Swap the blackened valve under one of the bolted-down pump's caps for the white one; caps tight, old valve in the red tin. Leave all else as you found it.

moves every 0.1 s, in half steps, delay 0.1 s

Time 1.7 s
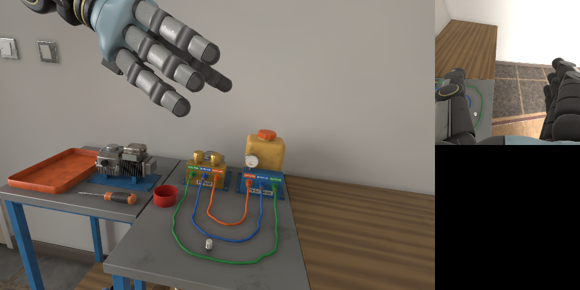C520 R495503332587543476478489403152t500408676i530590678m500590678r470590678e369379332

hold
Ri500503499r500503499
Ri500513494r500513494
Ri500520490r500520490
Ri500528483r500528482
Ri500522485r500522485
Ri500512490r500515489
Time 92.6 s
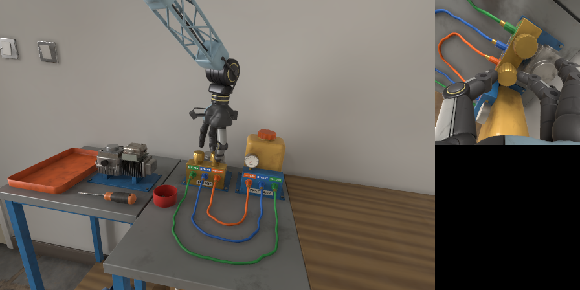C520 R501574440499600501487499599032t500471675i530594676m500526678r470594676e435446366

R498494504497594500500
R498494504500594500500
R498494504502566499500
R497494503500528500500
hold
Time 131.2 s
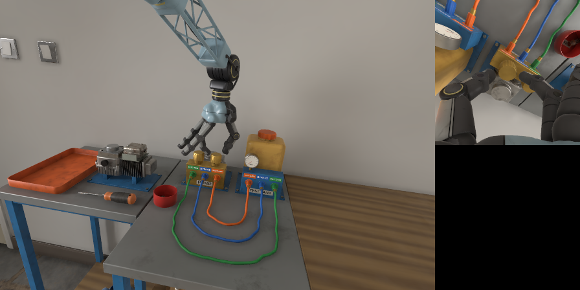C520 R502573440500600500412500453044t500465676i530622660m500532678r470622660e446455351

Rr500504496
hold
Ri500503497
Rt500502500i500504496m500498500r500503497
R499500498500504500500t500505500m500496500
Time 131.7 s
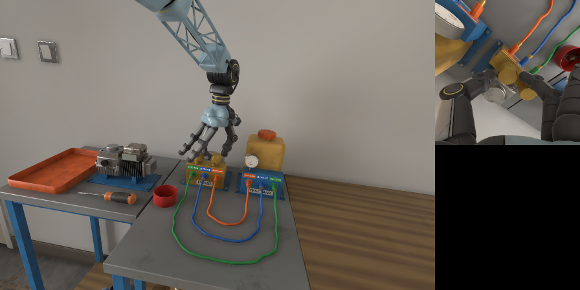C520 R502574440500600500416500445044t500465676i530620661m500532678r470622660e447455351

R499502498500506500500
R500502500500506500500t500504500m500496500r500503497
R498500501500506500500t500499500m500496500
R497500500500508500500t500506498i500504497m500490497r500502498
R500500500500522500500t500516495i500500499m500476492r500499500
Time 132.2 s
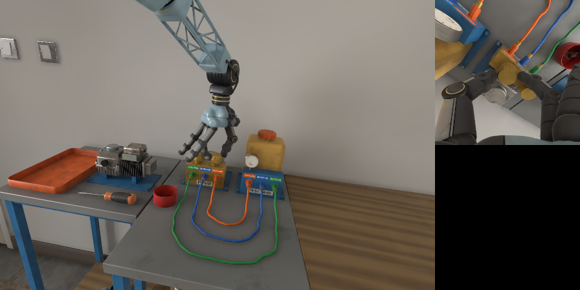C520 R502574440500600500414500450037t500468676i530620661m500529678r470621661e446455351

R500500500500554500500t500526490i500496503m500464484r500496503
R498500501500580500500t500526491i500492506m500464484r500494505e490490513
R498500501500588500500i500492506m500463484r500495504
R498498501500590500500t500525491i500492506r500496503
R498500501500590500500i500492505
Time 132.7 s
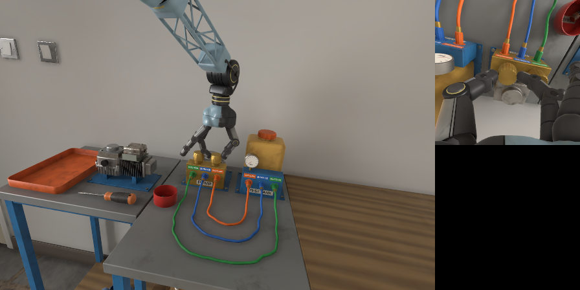C520 R502575440500600500400500507033t500471675i530613666m500527677r470612668e444453354

R498500501500592500500i500492505r500497502
R498500501500594500500i500492505
R500500503500594500500i500492505
R500498503500594500500i500492504r500499500
R501500502500594500500
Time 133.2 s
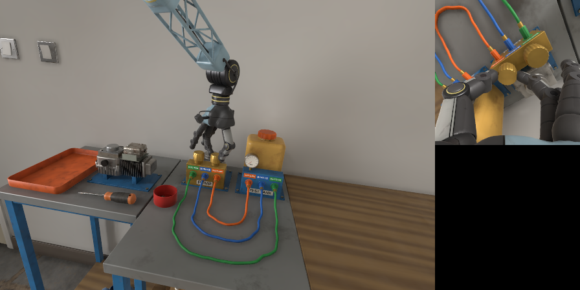C520 R502575440500600500440500580033t500471675i530602673m500527677r470608670e439449361

R501500502500592500500r500497501
R501498502500592500500i500497501r500494503
R501500502500594500500i500497501r500493504
R501500502500594500500r500493504
R501498502499592498500
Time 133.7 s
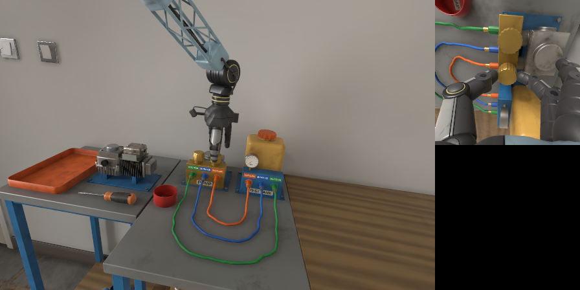C520 R502575440499600500530500595033t500471675i530595676m500527677r470600674e433446369

R501498502499566498500
R501500502500530500500
hold
hold
R500498500500496500500t500517495m500475491r500499500
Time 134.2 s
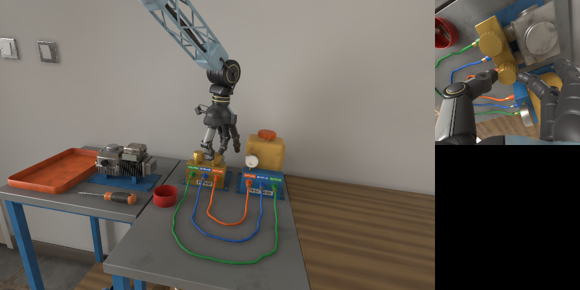C520 R502575440499600500558501582033t500471675i530594676m500526677r470598675e430446372

R500498500500492500500t500504499m500494499r500499500
R500498500500492500500t500499500m500501500r500501500
R500498500502488499500r500501500
R500500500502468499500t500500499e513500484
R502502499500444500500t500500499m500501500
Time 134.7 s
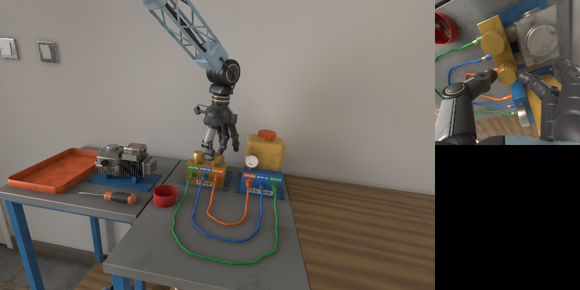C520 R502574441500600500551500586037t500468676i530594676m500528678r470598675e431446372

R500504497500422500500t500498500m500503500
R499504498500410500500t500497500
R499502498500406500500
R502502499500406500500
R500504500500412500500i500514493m500501500r500513492
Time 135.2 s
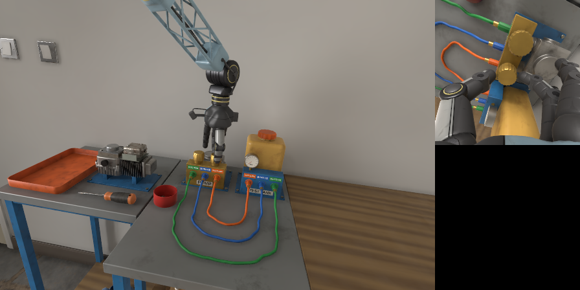C520 R502575440500600500469500595042t500465675i530594676m500531678r470598675e437448364

R499502498500422500500i500517491m500502500r500519488
R499502498500440500500i500517490r500520487
R500500500500468500500i500516489r500514490
R500500500i500514490r500509493
Ri500511492r500505495
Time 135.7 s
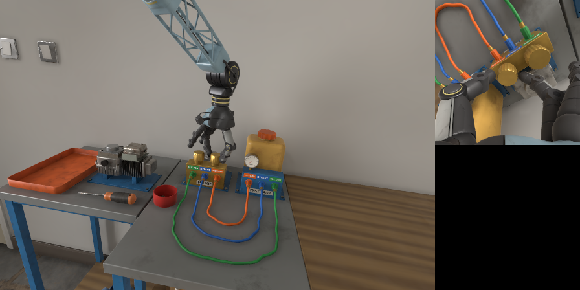C520 R502576440500600500431500572044t500465675i530619662m500533678r470621660e439449361

Rr500503497
Rt500501500i500502498m500498500
Rt500505500m500496500
Rt500508500r500501499
Rt500504501m500496501
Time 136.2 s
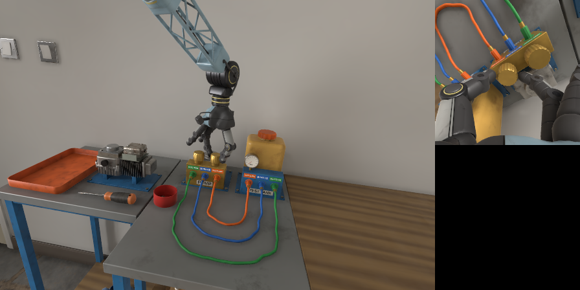C520 R502576440500600500431500573038t500469675i530622659m500530678r470624657e439449361

Rt500500501m500496501
Rt500502500m500497499
Rt500512496i500500499m500482494r500495504
Rt500522492i500496503m500469487r500493506
R500500500500506500500t500526490i500493506m500464483r500492506
R497500500500520500500i500494505m500464484r500492506
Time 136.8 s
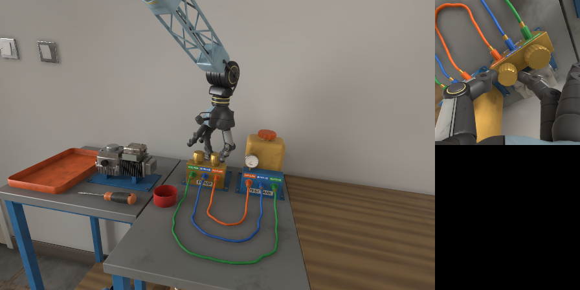C520 R502576440500600500433500574032t500471675i530615665m500527677r470619662e439449361

R497498500500530500500t500525490i500495503m500463483r500492506
R498498501500532500500i500495503m500463484r500492505
R498498501500532500500i500497502r500492505
R498498501500534500500r500492505
R500498500500536500500i500503498r500492505
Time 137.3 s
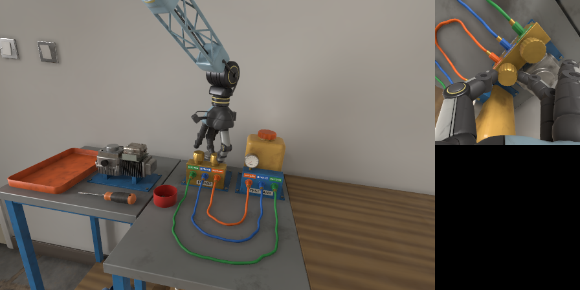C520 R502576440500600500454500589032t500471675i530605672m500527677r470608669e438448363

R498498501500538500500r500492504
R498498501500540500500r500492504
R498498501500540500500r500493504
R498498501500536500500
R498498501500526500500
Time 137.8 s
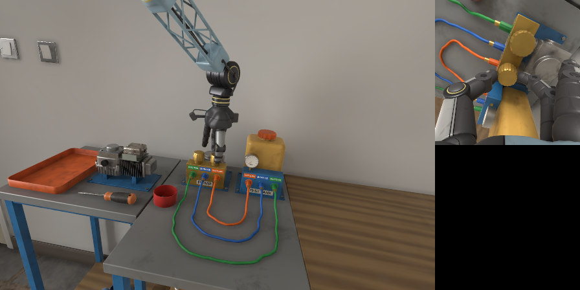C520 R502576440499600500488500599032t500471675i530605672m500527677r470596676e435447366

R500498500500518500500
R500500500500496500500
hold
hold
hold
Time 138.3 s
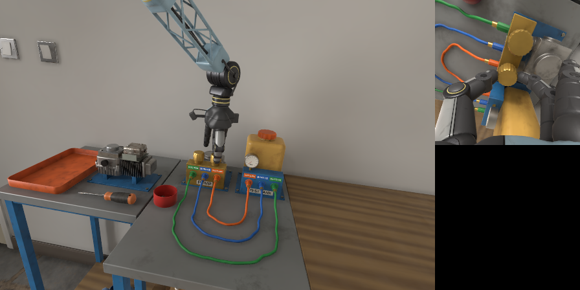C520 R502576440499600500489500599032t500471675i530605672m500527677r470595677e436448366

hold
Rt500516495i500502499m500477492
R498500501500504500500t500503499i500501500m500496499
Rt500499500m500500501
R500500500500504500500m500501500
R500500500500504500500t500499500
R500496500500504500500m500500499
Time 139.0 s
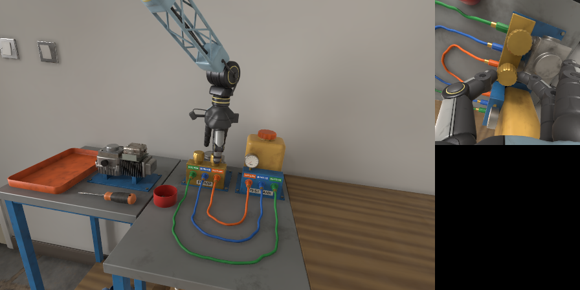C520 R502576440499600500491500600036t500469675i530605673m500528678r470595677e435447366

R500480500500500500500t500496500i500502499m500504500r500502499
R497460500t500492500i500509494m500509500r500514492
R491432495503502495500t500490500i500510493m500509500r500522487
R481416489508514491500t500494500i500515489m500506500r500522486
R469424481516536487500i500510492r500515489
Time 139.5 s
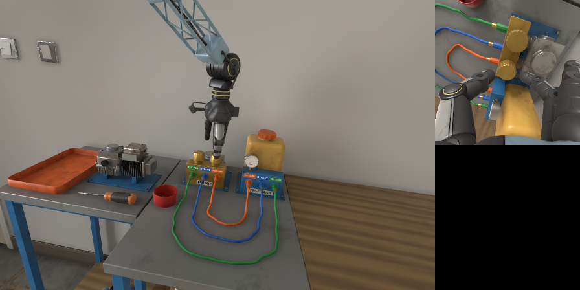C520 R501566440502600502494498600052t500461676i530612668m500537678r470611668e431436363

R460446476520554487500i500507494r500509492
R455462472524564486500i500505496r500506495
R450464473530570486500i500505496
R448466470536572487500
R448466470541572490500i500505495
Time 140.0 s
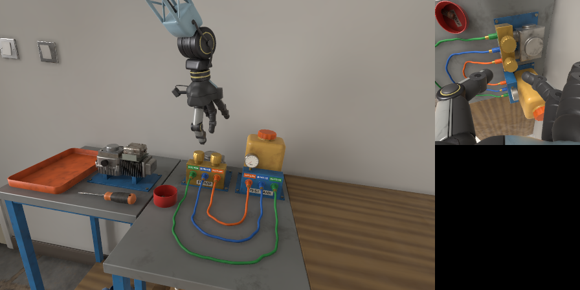C520 R490552434520596519544474586055t500460676i530620661m500538678r470624657e411410357

R451466470543570493500
R451466470546568496500i500504497
R452468472547564501500
R453470474549560504500
R463476476544548503500i500502498
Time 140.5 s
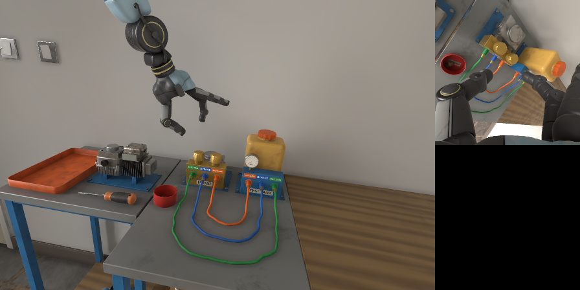C520 R479544427540585535579448534055t500460676i530623659m500538678r470624657e395397353

R473482483531534503500
R484490493518518503500
hold
hold
R500502500500500500500
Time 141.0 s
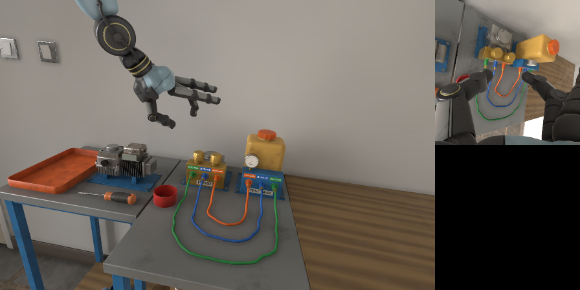C520 R472540423550576543584446497055t500460676i530625657m500538678r470624657e393392345

hold
R500500500
hold
hold
hold
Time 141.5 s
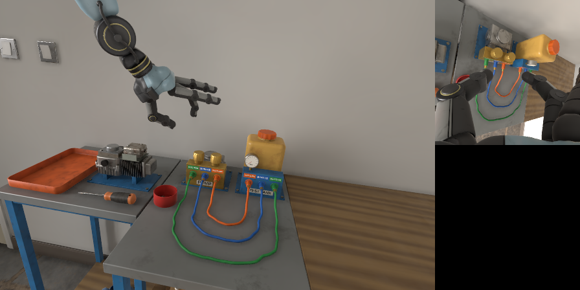C520 R473540423550576543584446497055t500460676i530625657m500538678r470624657e393392346

hold
hold
hold
hold
hold
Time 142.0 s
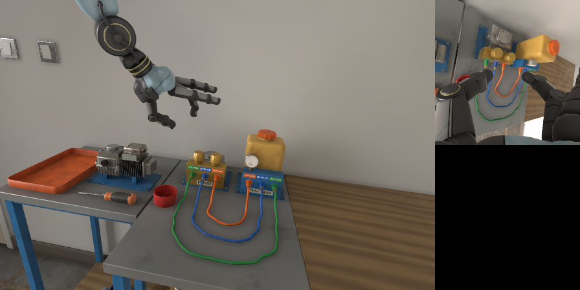C520 R472540423550576543584446497055t500460676i530625657m500538678r470624657e393392346

hold
hold
hold
hold
hold
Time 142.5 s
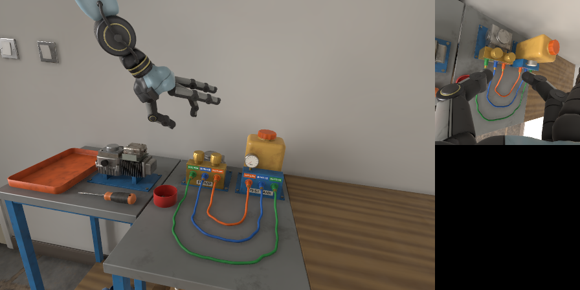C520 R472540423550576543584446497055t500460676i530625657m500538678r470624657e393392346

done
